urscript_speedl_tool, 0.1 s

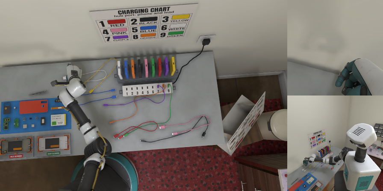R -438 1192 320, -48 88 2, 0 -2 100, 12, tips 17 28 106, 17 66 107, 6 43 74, -10 40 66, -21 39 60. Base. Camera 2091, -1 99 17, 100 1 0

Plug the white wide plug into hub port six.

speedl(in_tool([0.000, -0.007, 0.016, 0.00, 0.00, 0.00]), a=5)
rq_move(223)
set_thumb([0.000, 0.000, 0.000])
set_index([0.000, 0.000, 0.000])
set_middle([0.000, 0.000, 0.000])
set_ring([0.000, 0.000, 0.000])
set_little([0.000, 0.000, 0.000])
set_base([0.000, 0.000, 0.00])
